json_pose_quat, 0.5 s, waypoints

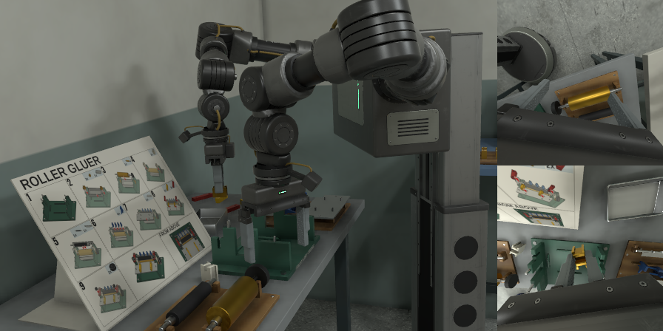R 465 -65 165, 0 -1 -100, -18 -98 0, 21. L 390 401 162, 0 0 -100, 88 48 0, 110. Base. Camera 526 1366 527, -9 -97 -21, -99 11 -7
{"right": {"position": [0.465, -0.065, 0.165], "rotation": [0.003, 0.996, -0.088, 0.001], "gripper": 0.021}, "left": {"position": [0.390, 0.401, 0.162], "rotation": [0.001, 0.512, 0.859, 0.000], "gripper": 0.110}, "base": [0.000, 0.000, 0.000]}

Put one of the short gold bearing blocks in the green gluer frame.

{"right": {"position": [0.436, 0.090, 0.162], "rotation": [0.001, 0.972, -0.233, 0.004], "gripper": 0.009}, "left": {"position": [0.390, 0.400, 0.162]}}
